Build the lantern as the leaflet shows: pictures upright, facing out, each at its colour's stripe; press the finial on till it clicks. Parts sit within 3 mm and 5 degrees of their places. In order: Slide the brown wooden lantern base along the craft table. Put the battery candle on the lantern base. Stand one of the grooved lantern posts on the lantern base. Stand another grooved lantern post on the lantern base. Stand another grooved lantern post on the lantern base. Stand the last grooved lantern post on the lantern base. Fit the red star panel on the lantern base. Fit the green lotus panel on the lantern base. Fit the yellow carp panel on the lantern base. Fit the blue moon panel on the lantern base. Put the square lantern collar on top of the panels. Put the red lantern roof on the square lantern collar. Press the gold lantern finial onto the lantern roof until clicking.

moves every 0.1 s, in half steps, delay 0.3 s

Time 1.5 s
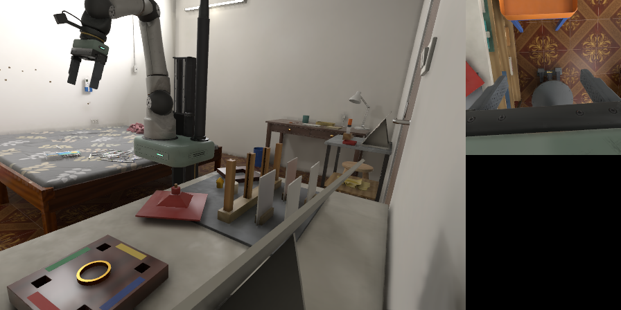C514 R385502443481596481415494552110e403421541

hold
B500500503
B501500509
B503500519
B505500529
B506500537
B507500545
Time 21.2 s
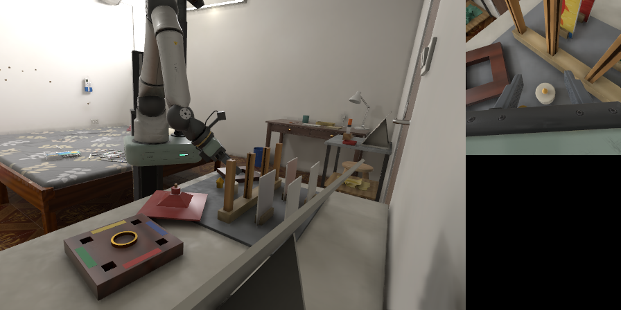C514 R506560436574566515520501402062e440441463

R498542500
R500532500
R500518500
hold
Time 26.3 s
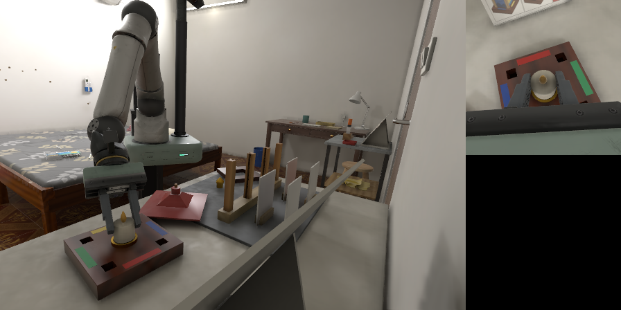C514 R452565355541566437417500445036e429454445

R500502500500500500520
hold
R500500500
hold
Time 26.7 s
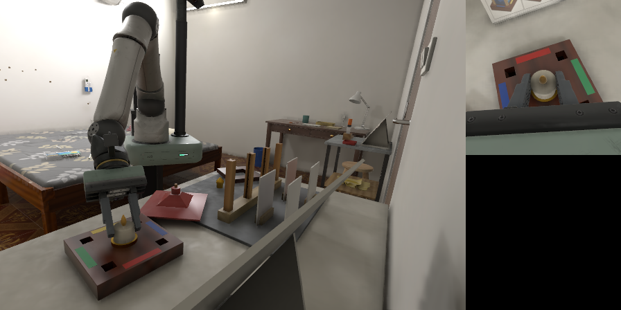C514 R452566355541566437417500445036e430455445

R500486500
R500466500
R500444500
R500424500
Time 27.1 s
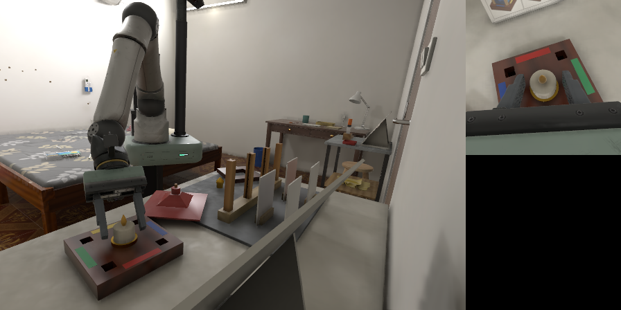C514 R452566355541566437417500445056e429454446

R512414508500498500500
R532414522500492500500
R552428537500488500500
R567450549498484498500
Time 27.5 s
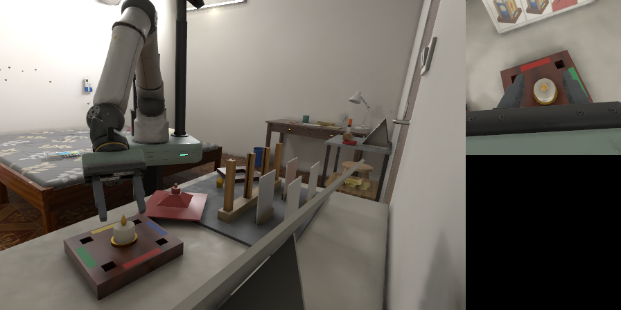C514 R452552355542566437417500445056e426445454

R581468559498480498486
R585476561498480498500
R583476563498480498500
R583478563500480498500
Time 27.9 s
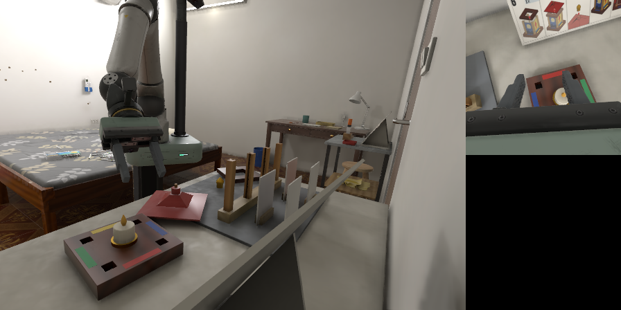C514 R465539364548565441423500437056e427437464

R583476561500480498500
R585478563498480498500
R579480559498482498500
R569486553500484498500
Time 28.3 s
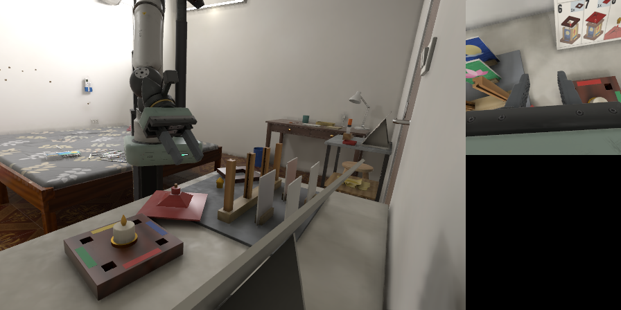C514 R483533378557564448433500426042e429433471

R552500539500488498500
R530518522500492498500
R514524510
hold
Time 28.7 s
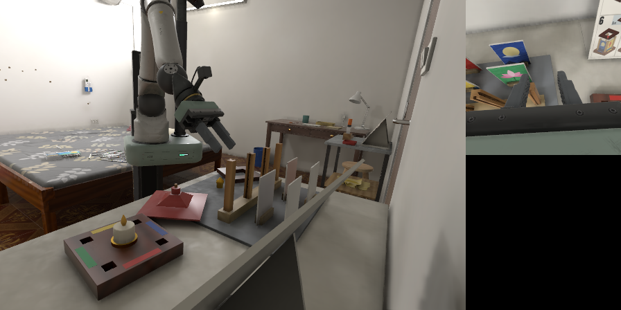C514 R500529390564562455443500418042e432432475

hold
hold
hold
R500514500
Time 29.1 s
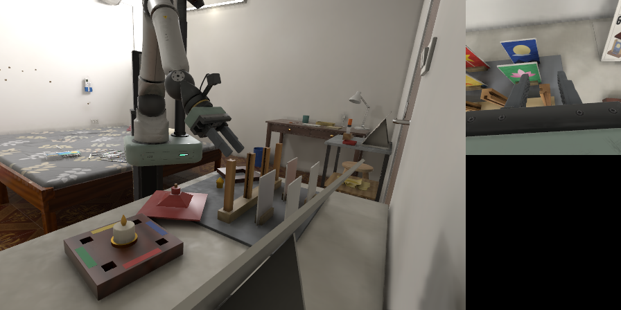C514 R502533392566562457445500416042e434433474

R500530500
R500540500
R498540500
R498536500
R498526500
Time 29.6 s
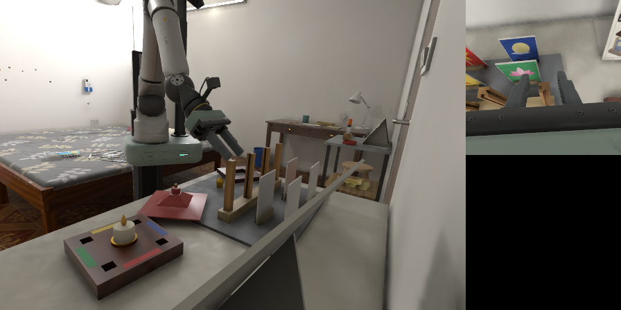C514 R502537392566562457445500416042e436435471

R500514502
hold
R500500500
R498500500500500500460
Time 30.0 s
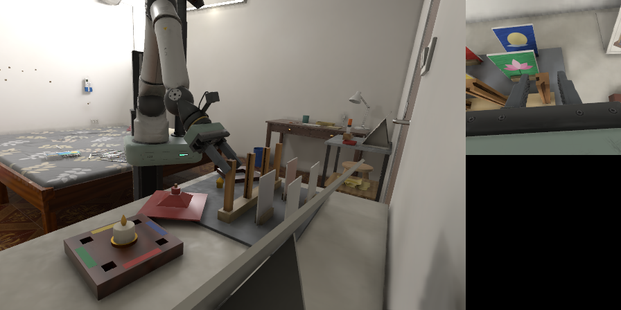C514 R502544392566562457445500416042e438437468

R500500500500500500460
R500500500500500500460
R500500500500500500483
R500496500
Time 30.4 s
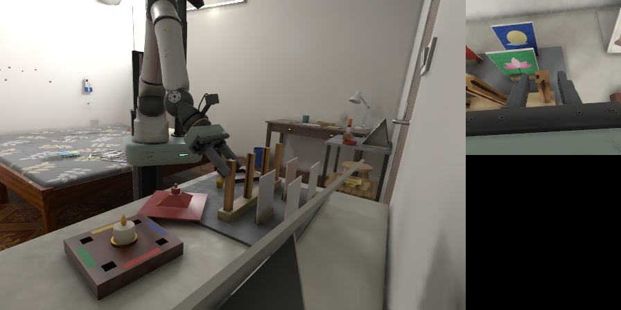C514 R502544392566562457445500416017e438437468

R500480500
R500460498
R496446496
R492444490
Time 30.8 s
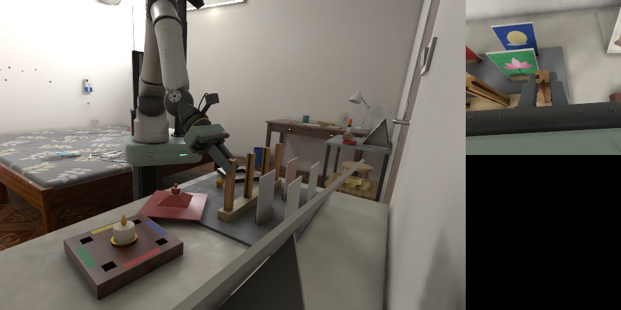C514 R502543392566562457445501416017e437437469

R474460472500502500500
R457476449500504500500
R443490433500504500500
R435498427500506500500
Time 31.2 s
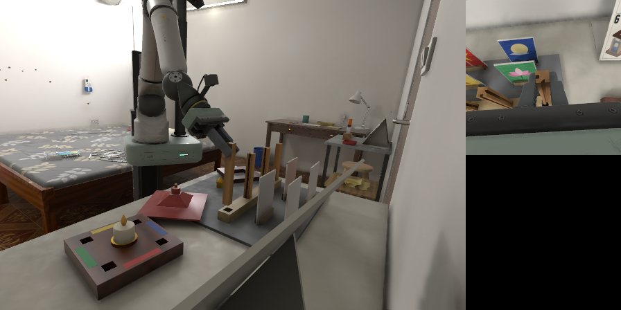C514 R499532389565562456444500417017e432433473

R433500423500506500500
R433500423500506500500
R433500425498506500500
R433500425498506500500
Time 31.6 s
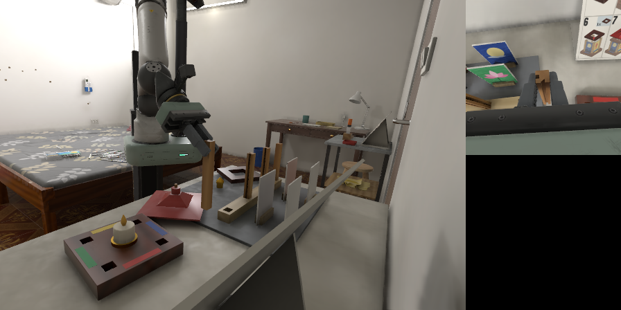C514 R486530374564562454441500419017e429436467

R431500423500506500500
R433500423500506500500
R433500425500508500500
R435500427
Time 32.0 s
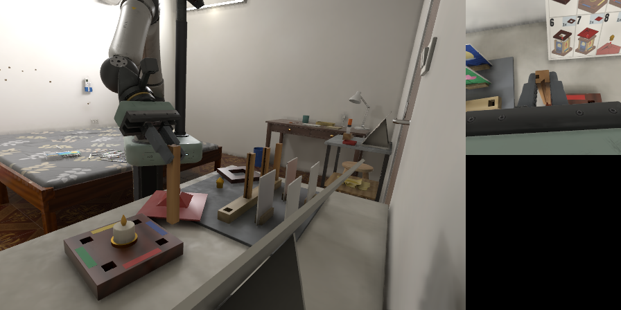C514 R471531357562562452438500422017e426441458

R445508437498504500500
R457520451498504500500
R476530474
R490534490500502500500
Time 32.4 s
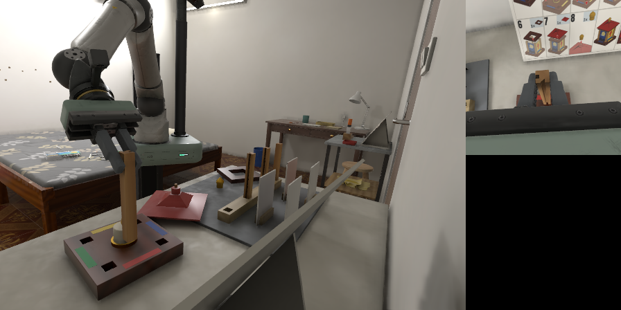C514 R456531341559562449435500424017e423449449

R498522498
hold
hold
R502504502
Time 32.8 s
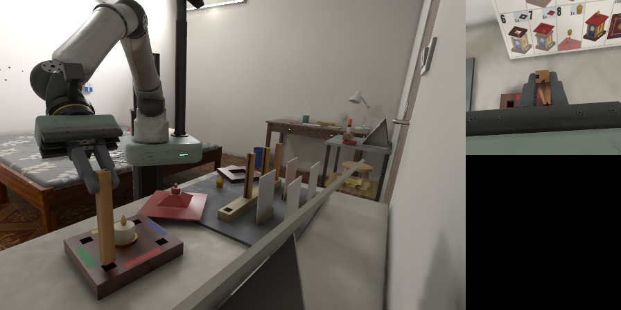C514 R453537338559562448434500425017e421453445

R502508502
R502510500
R500510500
R500514500
R500520500
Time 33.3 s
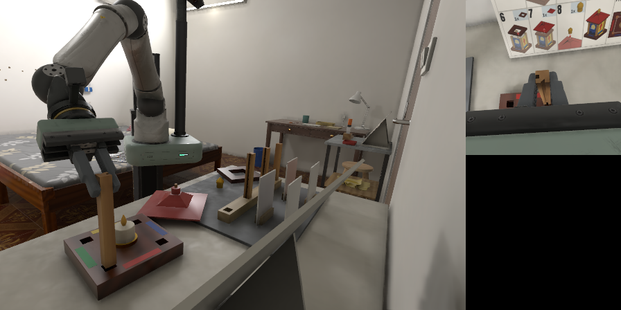C514 R453539338559562448434500425017e421454445

R500526500
R500524500
R500514500
hold
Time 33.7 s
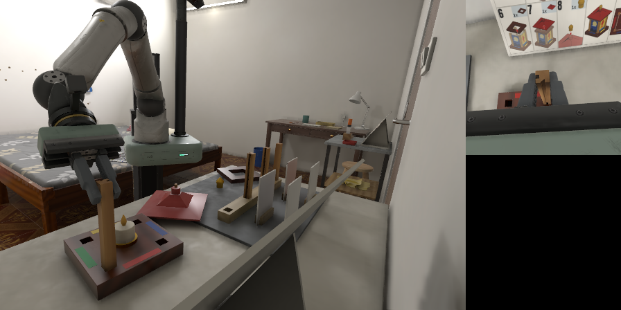C514 R453542338559562448434500425017e421456443

hold
R500506500500500500519
hold
hold
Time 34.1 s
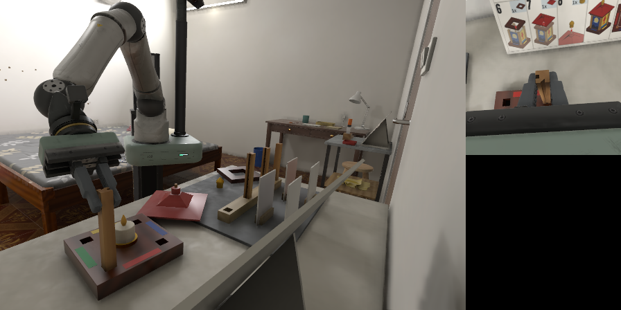C514 R453544338559562448434500425017e421456442

hold
R500494500
R500476500
R500452502
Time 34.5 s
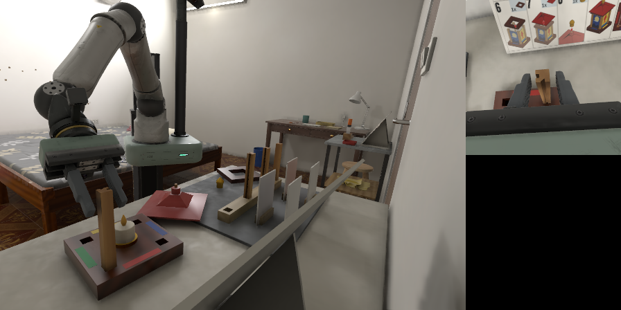C514 R453545338559562448434500425036e421456442

R506436508500498500500
R516434518502492500500
R536454542502482500500
R555480569500472500500
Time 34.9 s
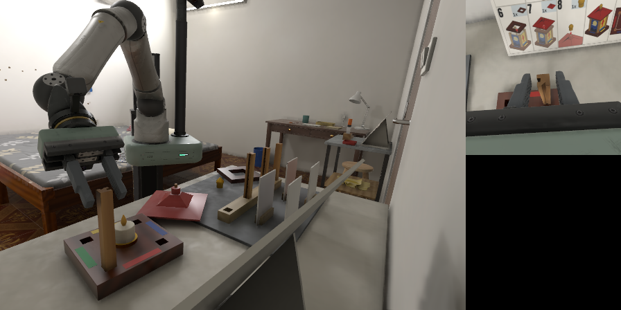C514 R453538338559562448434500425036e421452446

R567494585500466500500
R571498589500462502500
R571498591502462502500
R571498591502462500506
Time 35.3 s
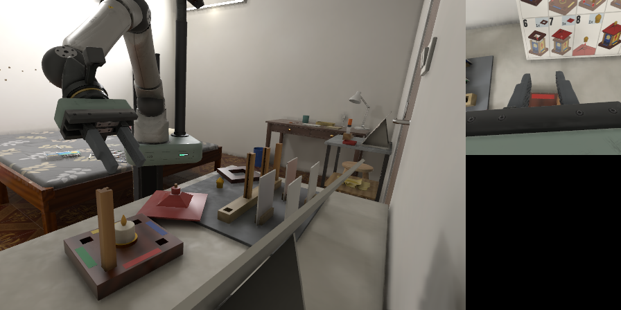C514 R463530350566562458447500415036e423446452

R569498591500462500500
R569500591502462500500
R569500593502462502500
R567500591500462502500
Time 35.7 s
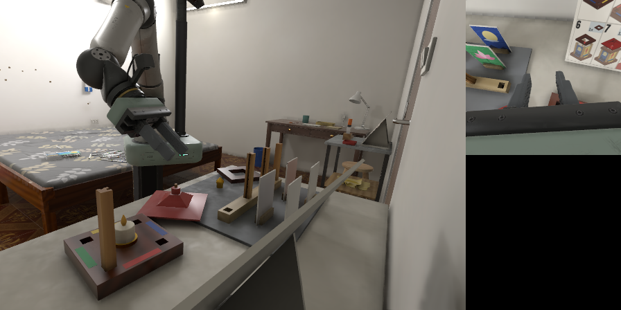C514 R478529369575563479473500404042e426442457

R567498591500462500500
R567498591502462500500
R567498593502462502500
R565498591500464502500
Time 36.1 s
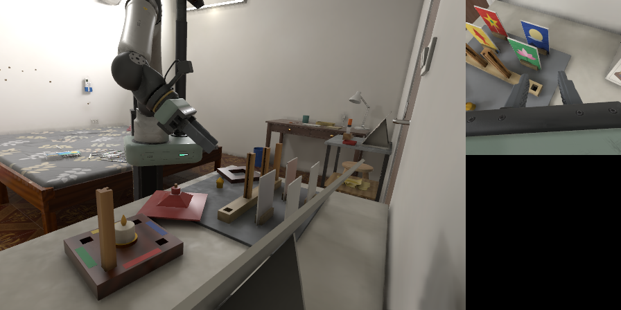C514 R494529389577564501501500400042e430440461

R565498591500464500500
R565500589500462500500
R565498591500462500500
R563498591500464502500
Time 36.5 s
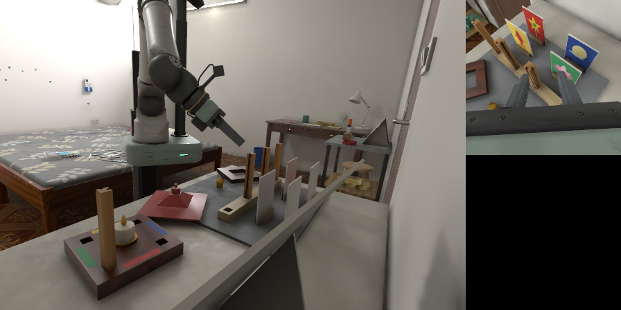C514 R508529410573564522529500404042e435439464

R563498589500464502500
R563500589500462500500
R561500589500462500500
R561498587500464500500
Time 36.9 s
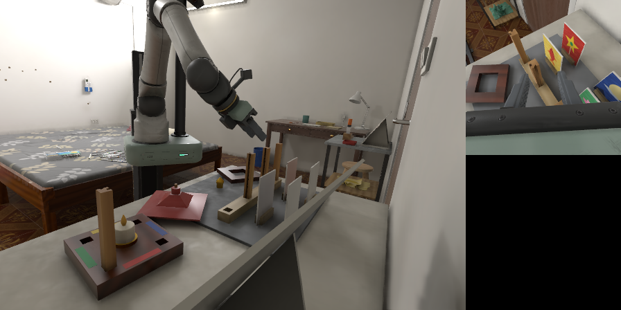C514 R523528430564565542555500416042e443440466

R557500583500466500500
R551506573500470500500
R533520546500480500500
R516530522500490500500
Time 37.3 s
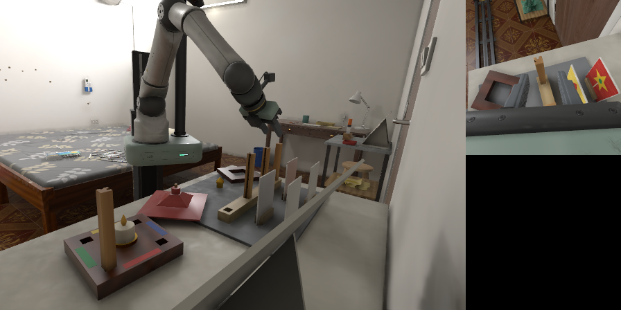C514 R536528449549565558576500435042e452443468

R504520508
hold
R500500500
hold
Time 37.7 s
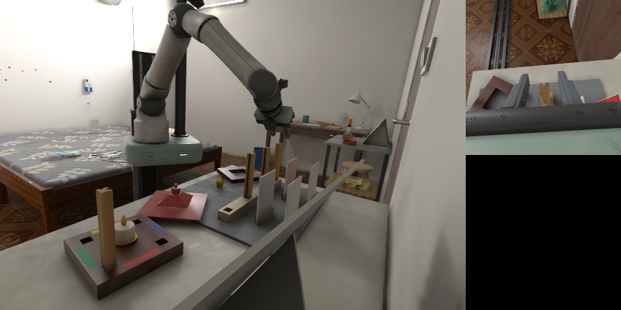C514 R542533458541565564584501446042e457447467

R500504500
R498514500
R498528500
R500538500
R500542500
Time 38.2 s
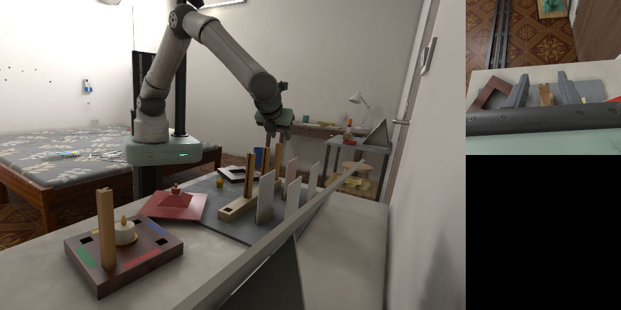C514 R543533458541565564584500445042e457447466

R498536498
R498528498
R500514500
hold
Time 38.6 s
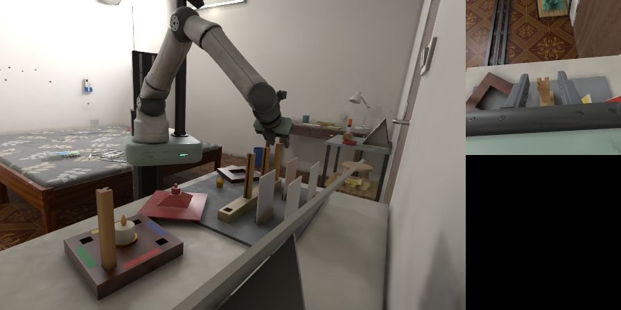C514 R542542458541565564584501445042e459451464

hold
R500502500500500500460
R500502500500500500460
R500500500500500500460
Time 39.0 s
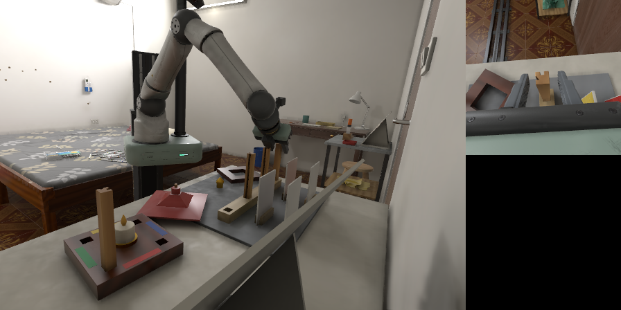C514 R542544458541565564584500445042e460452463

R500500500500500500483
R500496500
R500478500
R500458500
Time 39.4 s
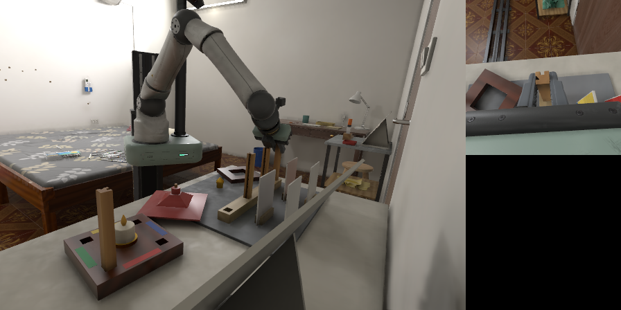C514 R542544458541565564584500445017e460452463

R500440498
R498428498
R496414496500502500500
R490404490500504500500
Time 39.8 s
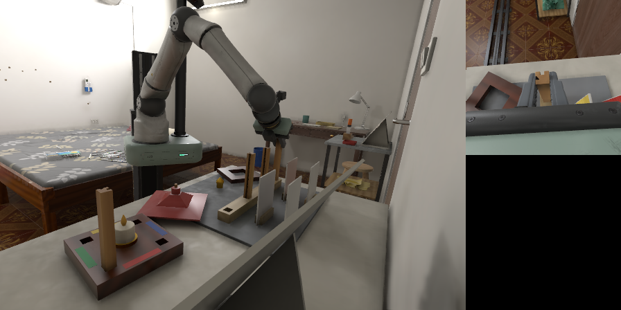C514 R542536458541565564584500445017e458448466

R480402482500508500500
R472406472500514500500
R460418458500520500500
R449434445500526500500
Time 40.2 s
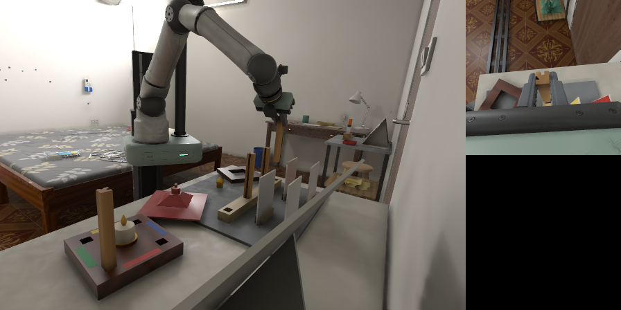C514 R540516456543566562582500442017e451440472

R437456437502530500500
R431474431502532500500
R429494427500534500500
R429506427500536500500
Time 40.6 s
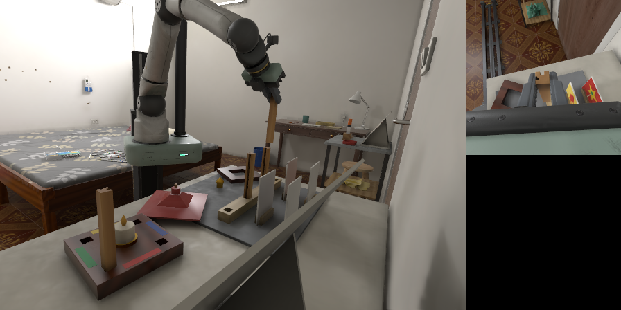C514 R529501444554566552569500428017e440433478

R429516427500534500500
R427522425500534502500
R427524427500534502500
R427522429498534500500
